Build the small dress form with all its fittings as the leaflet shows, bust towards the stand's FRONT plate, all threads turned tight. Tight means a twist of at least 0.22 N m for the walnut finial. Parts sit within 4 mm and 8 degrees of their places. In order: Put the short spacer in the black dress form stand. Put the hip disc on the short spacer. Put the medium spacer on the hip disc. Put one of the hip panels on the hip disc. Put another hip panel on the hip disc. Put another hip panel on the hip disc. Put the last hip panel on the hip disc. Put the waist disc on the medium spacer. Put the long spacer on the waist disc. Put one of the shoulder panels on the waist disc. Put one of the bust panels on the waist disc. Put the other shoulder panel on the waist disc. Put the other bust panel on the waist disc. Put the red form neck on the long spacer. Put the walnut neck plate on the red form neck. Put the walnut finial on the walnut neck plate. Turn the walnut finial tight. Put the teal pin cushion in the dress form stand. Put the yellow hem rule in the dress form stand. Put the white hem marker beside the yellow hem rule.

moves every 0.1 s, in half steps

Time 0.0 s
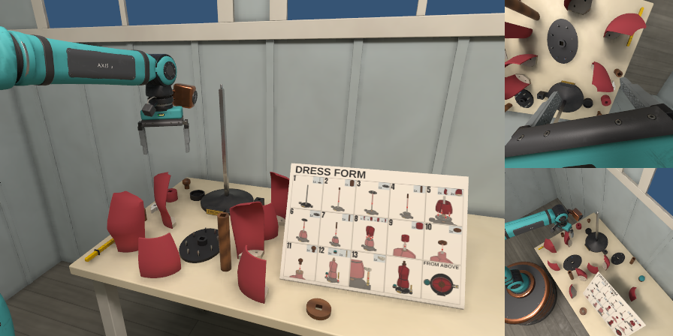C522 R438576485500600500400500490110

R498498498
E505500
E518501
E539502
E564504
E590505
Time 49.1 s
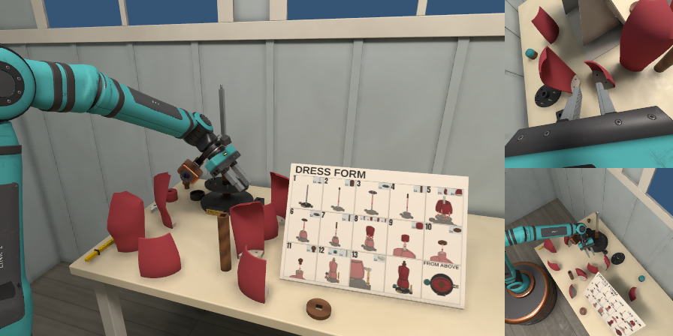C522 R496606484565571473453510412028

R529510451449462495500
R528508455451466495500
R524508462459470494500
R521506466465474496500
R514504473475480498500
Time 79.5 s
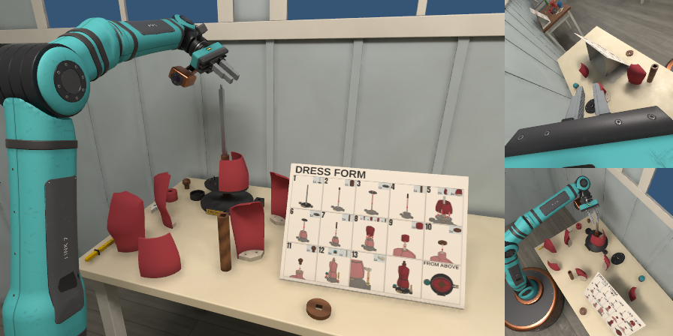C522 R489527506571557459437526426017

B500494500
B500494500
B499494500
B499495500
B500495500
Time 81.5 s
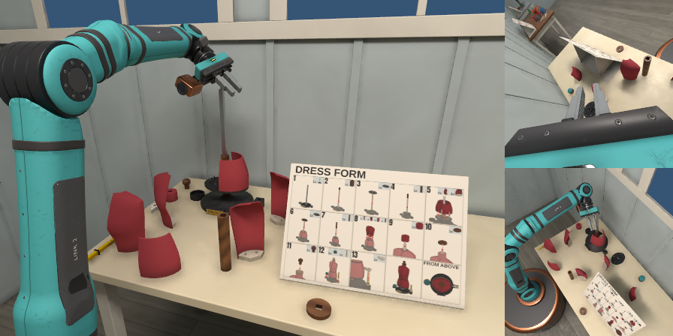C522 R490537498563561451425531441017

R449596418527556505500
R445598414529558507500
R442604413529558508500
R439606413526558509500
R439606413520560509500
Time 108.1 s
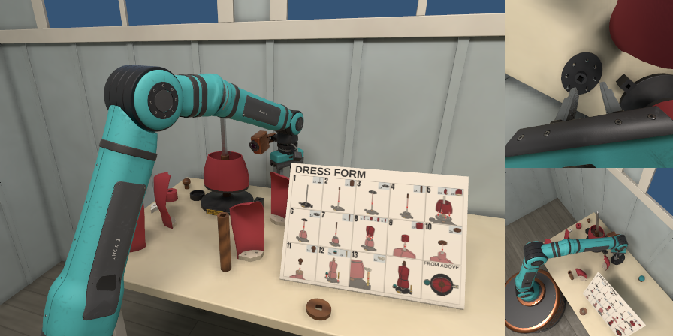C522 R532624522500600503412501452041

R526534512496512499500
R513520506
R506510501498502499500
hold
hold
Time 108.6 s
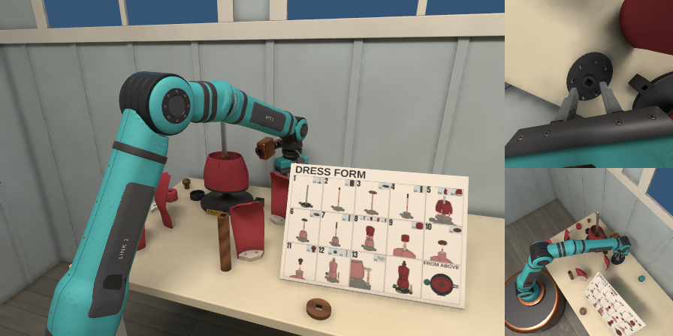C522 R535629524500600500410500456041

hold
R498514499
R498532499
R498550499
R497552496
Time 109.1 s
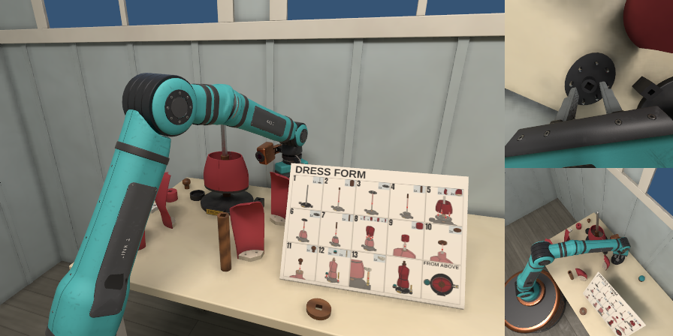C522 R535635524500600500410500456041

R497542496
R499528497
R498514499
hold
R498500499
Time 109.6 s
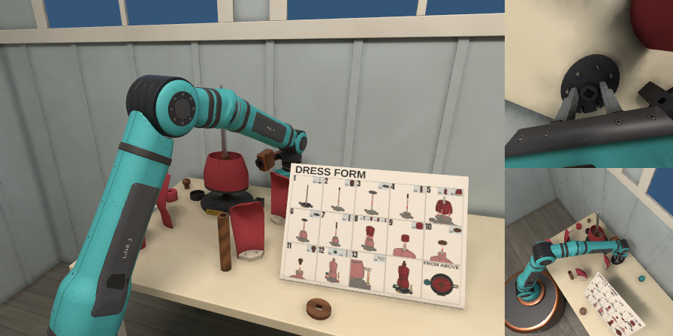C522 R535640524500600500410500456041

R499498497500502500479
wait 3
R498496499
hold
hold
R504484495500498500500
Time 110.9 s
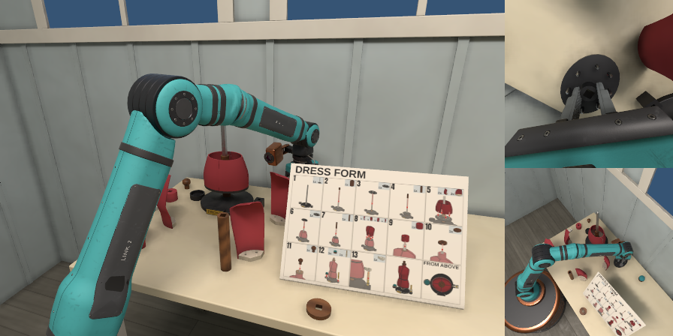C522 R545631518499600502417500445029

R610444424500462503500
R613464416499458501500
R603500414497458500500
R586528415498462497500
R564546424499470496500
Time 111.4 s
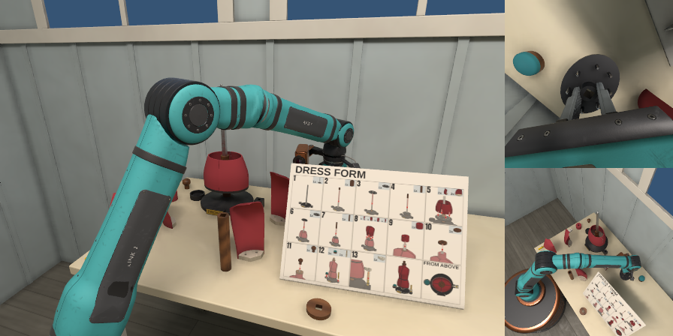C522 R567628502498600501436499423029

R545550437499476496500
R526542455500484496500
R514532473
R506520487
R501510494
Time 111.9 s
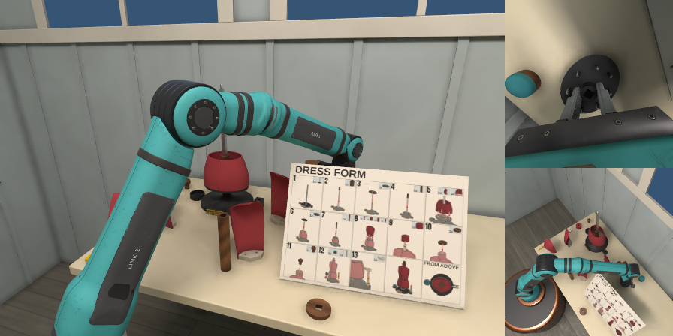C522 R572636494500600500443500418029

hold
R499498498
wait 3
R497498499
R497504499499498498500
R497508499
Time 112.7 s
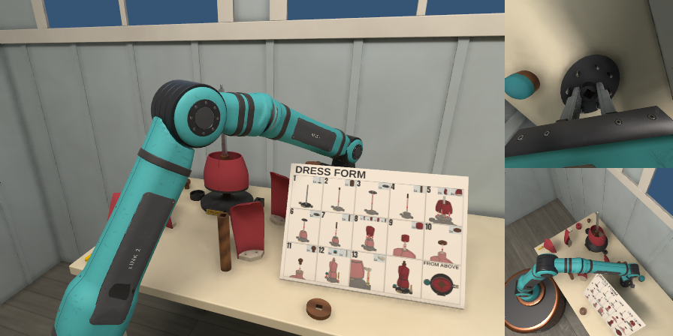C522 R572638494500600500444500417029

R499510498
R499510498500498500500
R499510498
R499508498
hold
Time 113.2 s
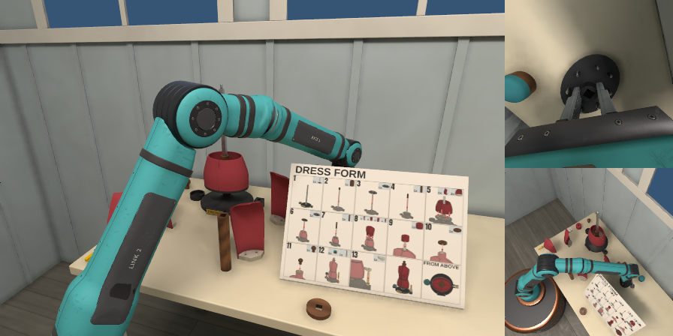C522 R572640494500600500444500417029

hold
hold
R499498498500500500510
R499498498500500500509
hold
hold
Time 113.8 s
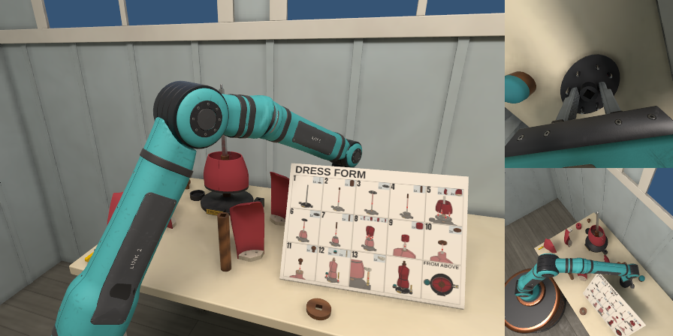C522 R572641494500600500444500417038

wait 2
R499474498
R499450498500500500503
R499426498
R498422497499500498500
R499442498494504492500
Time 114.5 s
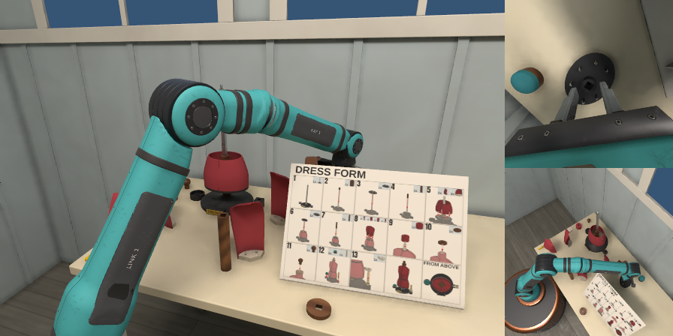C522 R572631494500600500444500417041

R500468500488510486500
R500490500477516477500
R500500500467522471500
R500500500462526464500
R500498500459528461500
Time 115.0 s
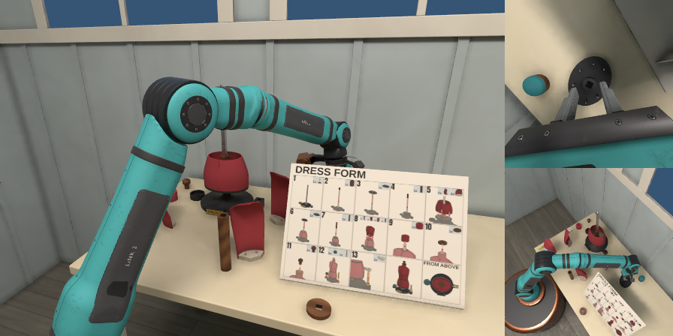C522 R572628494515597482435496424041

R498496500458528459500
R496494501458528461500
R496494500460526462500
R496496500465524465500
R497494500469522470500
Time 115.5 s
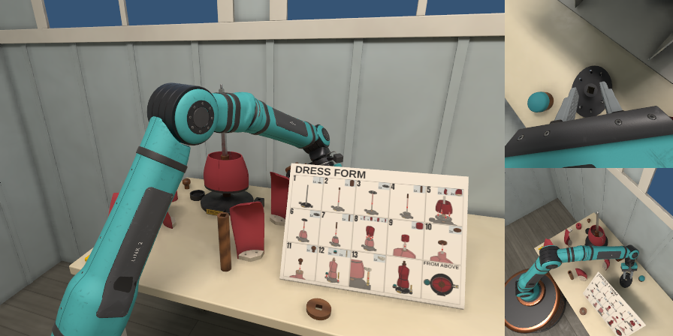C522 R572628495533581451420496440041

R496494501476518476500
R497496500480514483500
R496496498486508488500
R497496497493506493500
R497496497496502496500
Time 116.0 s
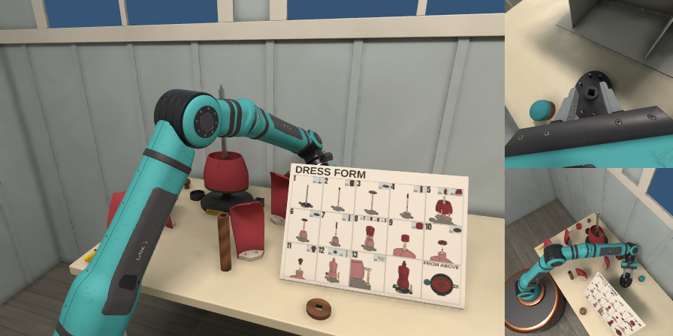C522 R572628495537569438415500448041

hold
hold
hold
R501514496
R503532492
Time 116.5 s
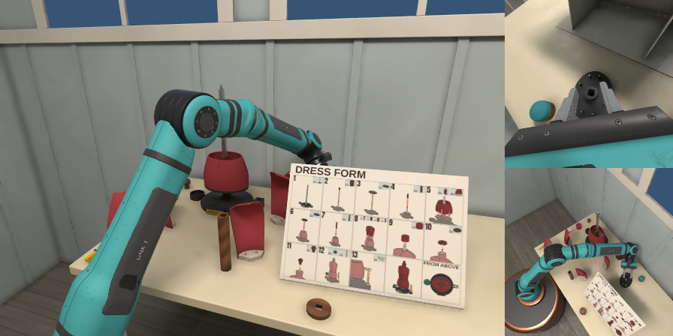C522 R571628495538568437414500448041

R504548487
R506548486
R504538487
R503528492
R501516496
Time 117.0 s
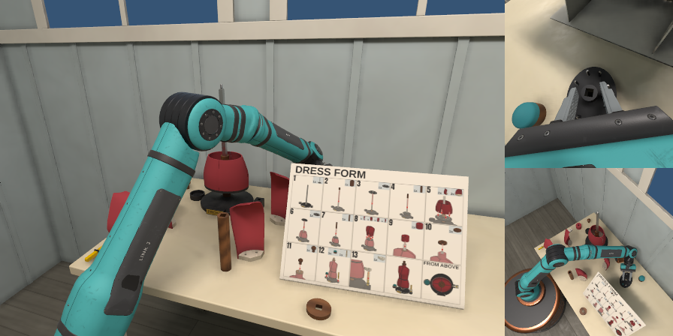C522 R573637493538568437414500448041

hold
R499500499
R499496499500498500478
hold
R499496499
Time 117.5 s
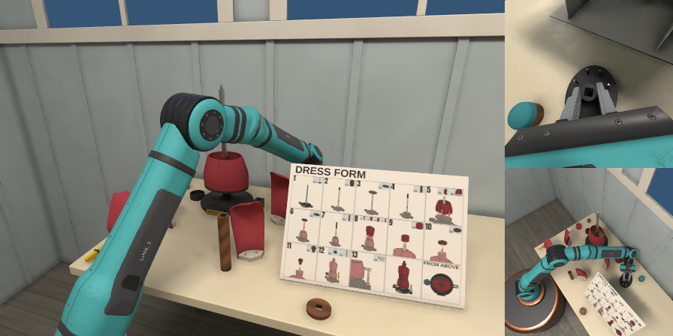C522 R573638493538568437415500448029

hold
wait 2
R497478500
R494458500500498500500
R483430508503492500500
R470408515503484500500
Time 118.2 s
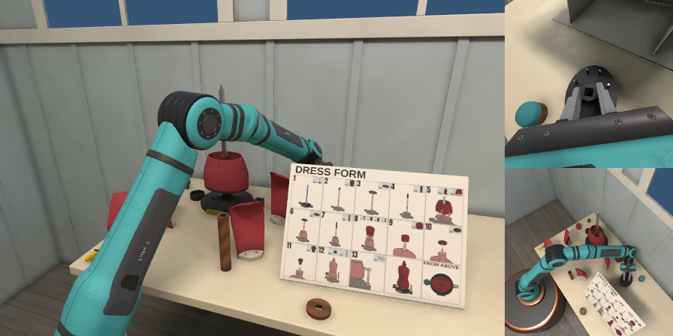C522 R572634493539568438416500446029

R456386526504476502500
R445370531504472502500
R439362536504468502500
R438358537503466500500
R437358538503464501500
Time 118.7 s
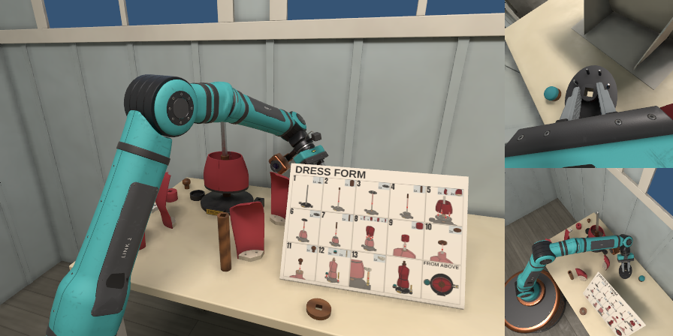C522 R562608500550570449428500431029

R437358538503464501500
R437360538504464503500
R435360537503462501500
R434360539503462501500
R431360540502460499500
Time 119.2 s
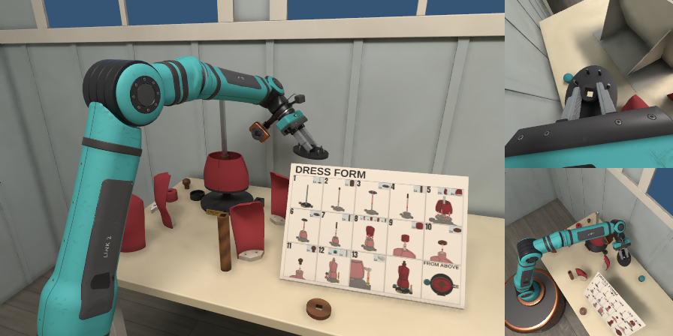C522 R548580508561572465449501414029

R430362542502460501500
R429364541502458502500
R425364541500460500500
R419368543500462500500
R411374548498468500500
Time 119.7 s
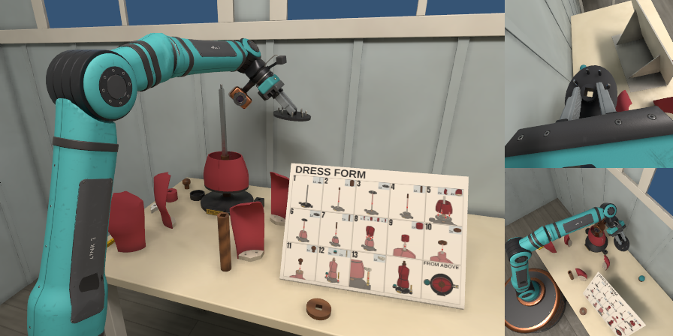C522 R533552517567572484476501403029

R404384551500472500500
R395396556498476498500
R386408559500480496500
R379424565499484496500
R374436569499488494500
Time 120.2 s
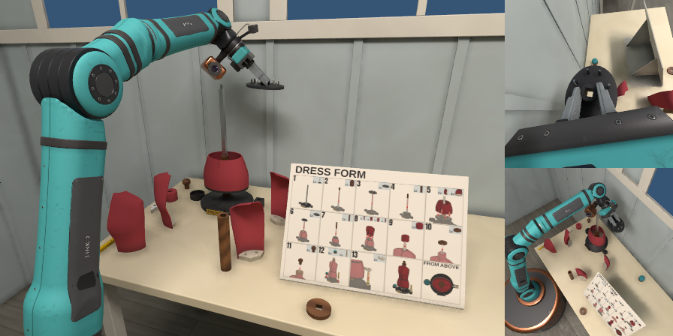C522 R511531529570572496493500400029

R376450567499492494500
R382460563499494494500
R396470555499494494500
R414480544
R442494530
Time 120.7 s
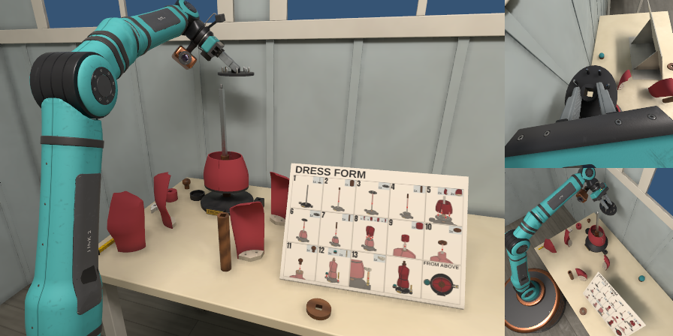C522 R488523543573569499499500400029

R468506515500498498500
R489510504
R496508499
hold
hold
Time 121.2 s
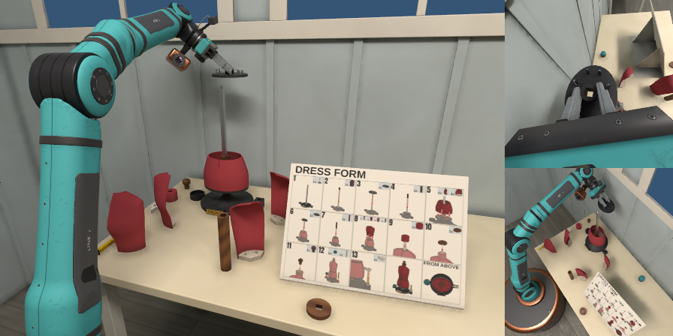C522 R484524545573568499499500400029

hold
R490500481
R481504460
R471506440
R466508428
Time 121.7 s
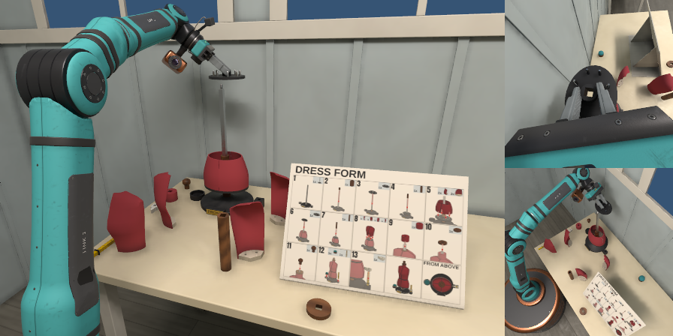C522 R482526539574568500500500400029

R470518437
R477524451500502502500
R486528472
R493526486
R497518495
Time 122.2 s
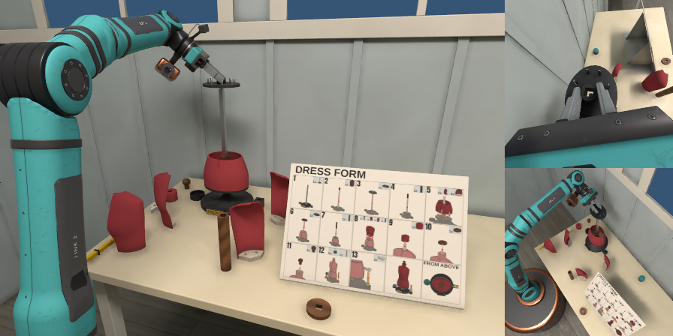C522 R478531531573568499499500400029

hold
hold
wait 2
R497498497
R497502497
R497506497
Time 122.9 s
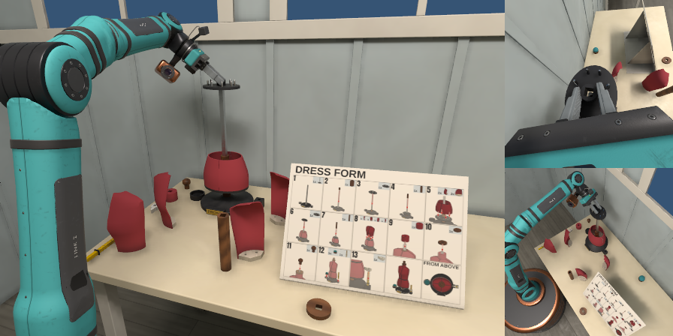C522 R478532531573568499499500400029

R499508498
R499508498
R499508498
R499506498
hold
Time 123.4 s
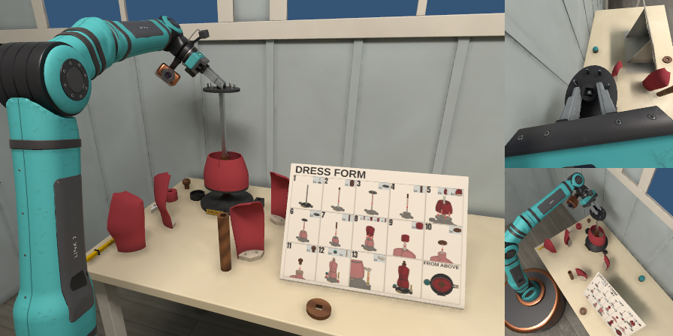C522 R478535531573568499499499400029

hold
hold
R499514498
R499536498
R499564498
R499584498
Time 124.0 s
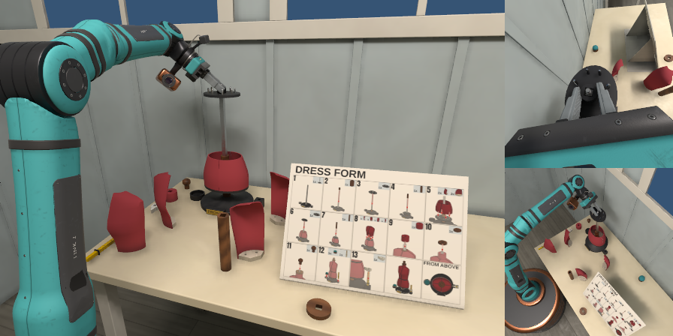C522 R478540531573568499499500400029

R499596498
R499602498
R499602498
R499602498
R499602498
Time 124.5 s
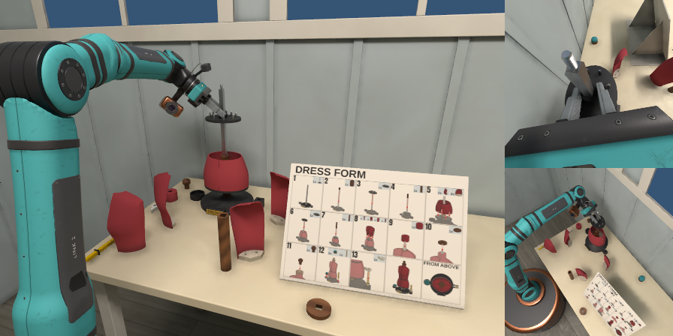C522 R478561531573568499499500400029

R499602498
R499600498
R499598498
R499588498
R497574497
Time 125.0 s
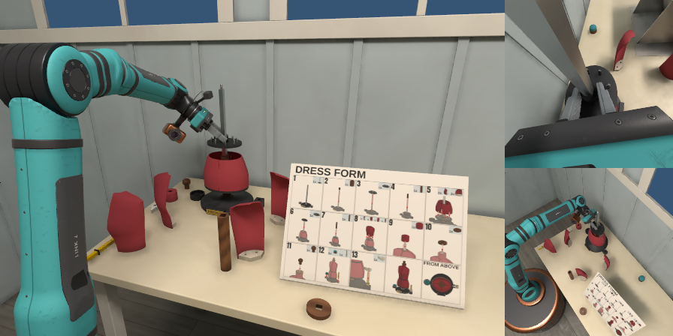C522 R478583531573568499499500400029

R499554498
R499536498
R499518498
hold
hold
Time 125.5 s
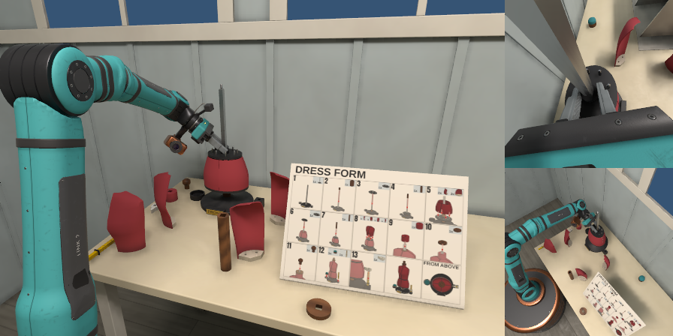C522 R478591531573568499499500400029

R499498498
hold
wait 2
R499496498502500500510
R499496498502500500509
hold
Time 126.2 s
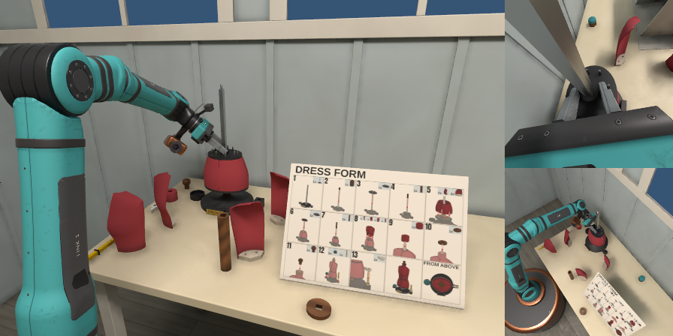C522 R478591531573569499499500400038

hold
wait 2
R482482500
R463464499
R445448499
R442444492
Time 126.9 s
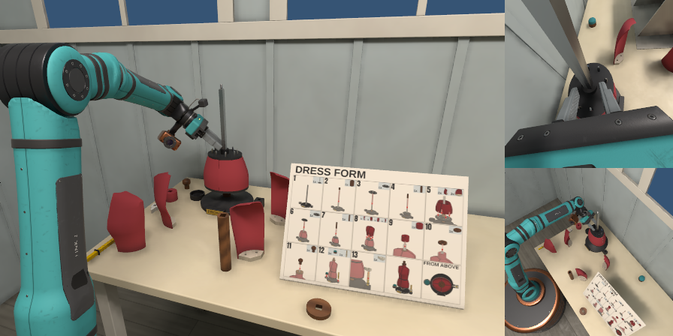C522 R472586531573569499499500400038

R454462470498502500500
R469482441498506500500
R481502401498512500500
R488508372500516498500
R494512350500520498500
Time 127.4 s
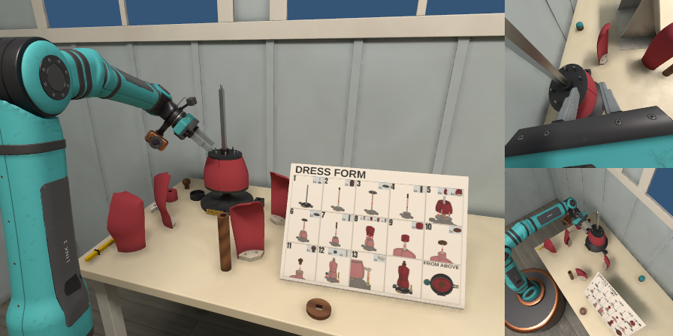C522 R467584515573568494492500400038

R504514344500522500500
R513518342500524500500
R520522341500526500518
R525526342500528500500
R528526341500532500500
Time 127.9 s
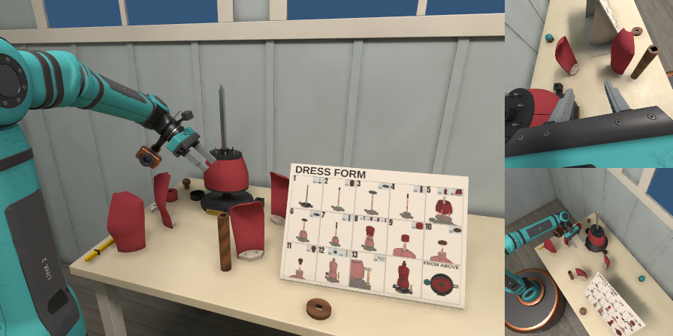C522 R470588482572567482475501403056

R530528343502532500500
R531526345502532502500
R530524352502532502500
R528522360500530502500
R525520379498528500500
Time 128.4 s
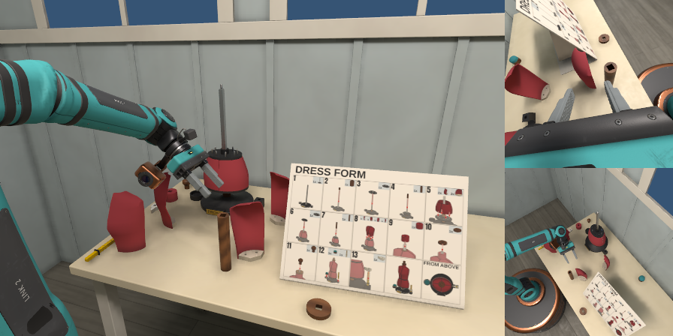C522 R476594451566568468455502411056

R519516399498522500500
R515510425498518500500
R511506447498512501500
R505502469498508501500
R503500482
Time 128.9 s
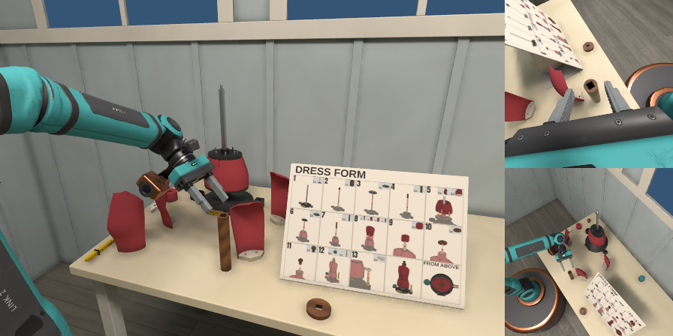C522 R479596438562568460446500416056

hold
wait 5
R501500497
hold
hold
hold
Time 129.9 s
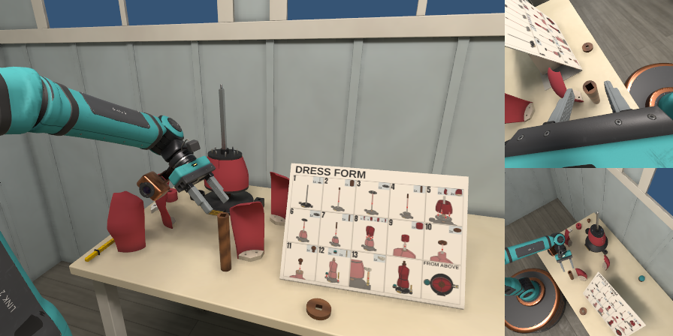C522 R479596438561568460445500416056

R504520494
R509544490
R514570487
R516580486
R516580486
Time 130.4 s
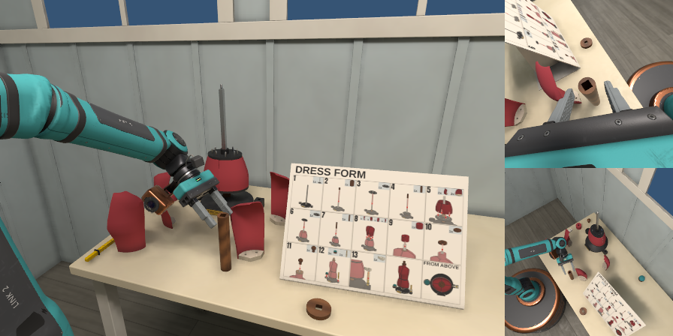C522 R482608436561568460445500416056

R516576486
R513562489
R509544490
R504524494
hold
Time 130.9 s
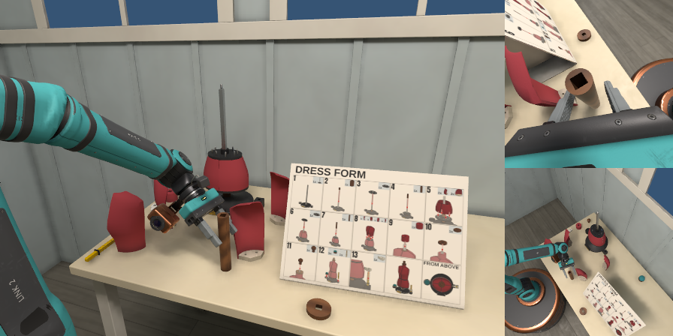C522 R484619434561568460445500416056

hold
R497498499500502500463
hold
hold
hold
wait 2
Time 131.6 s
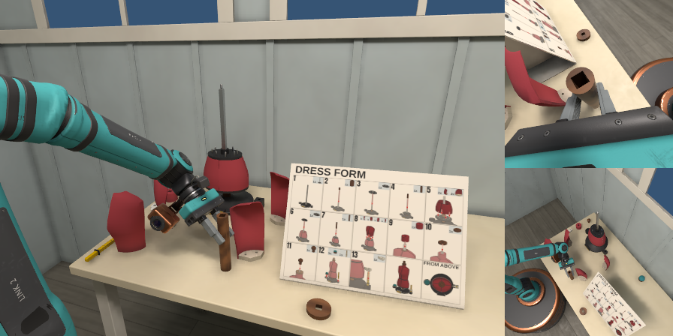C522 R484619434561568459445500417029

R499482498
R498464501500498500500
R488438508498492501500
R479420518496484501500
R469396532496474501500
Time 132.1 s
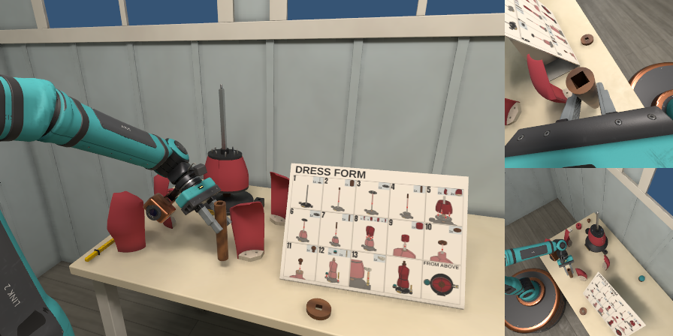C522 R482609436563568462449499414029

R466376545496468501500
R467366559496464501500
R474364572495460503500
R484368585496458503500
R493370592498458502500
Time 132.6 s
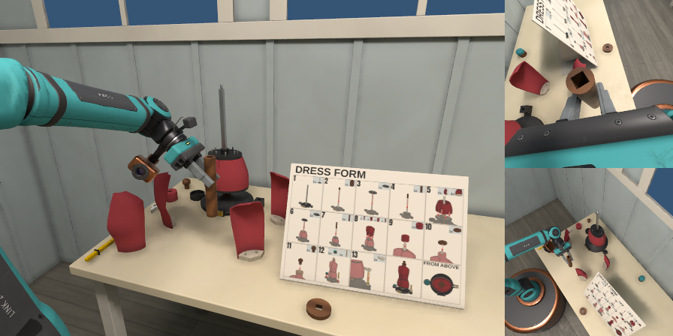C522 R476582450569569478475495403029

R503374600500458500500
R509378606502458500500
R512384612504456500500
R515386614504456500500
R516386614504454501500
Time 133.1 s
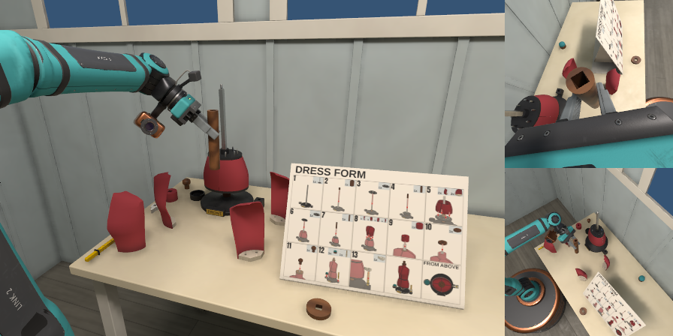C522 R478557473572570501505496400029

R518386615504454499500
R517384614506454500500
R516384613507454498500
R513382612507454499500
R511384614505454498500
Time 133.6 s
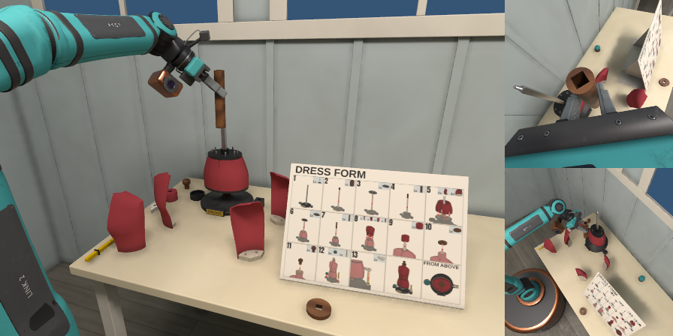C522 R481534497567570526537499407029

R509384614506454499500
R508386615504452498500
R507390610504454498500
R506398603503458497500
R504414588503464497500
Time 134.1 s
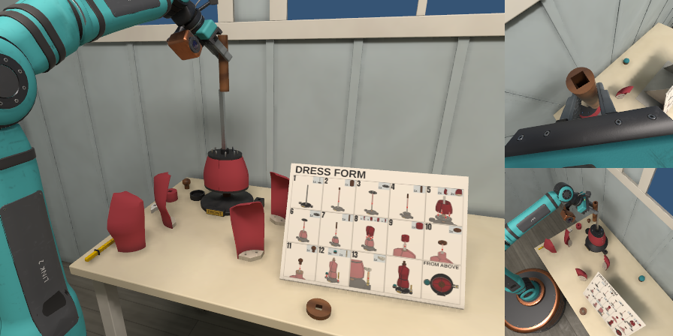C522 R483511520555569547565500424029

R503430573503470498500
R503460547504480499500
R501486525502488499500
R500504507
R498506501
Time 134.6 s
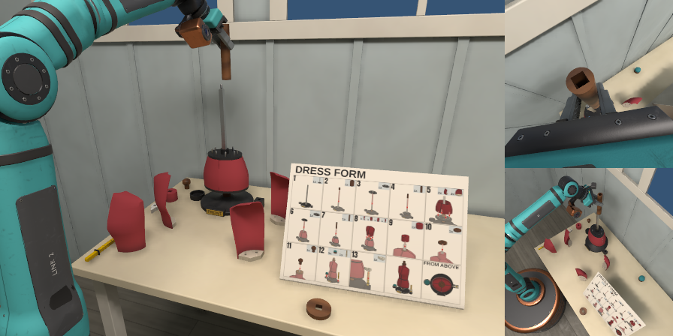C522 R483506529550568554573500432029

hold
hold
hold
R498498496
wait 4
R497496495
hold
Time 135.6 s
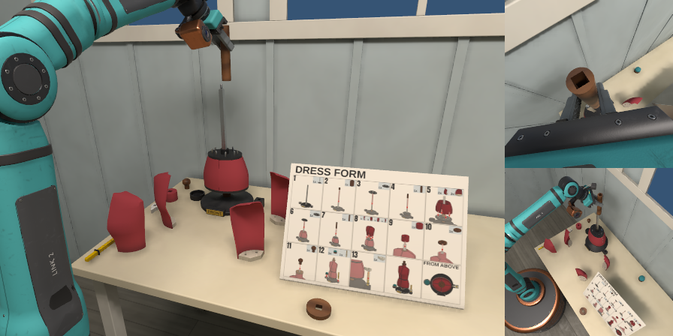C522 R483506529550568554573500432029

hold
R484500509
R473506522500498500500
R469516526
R473524522
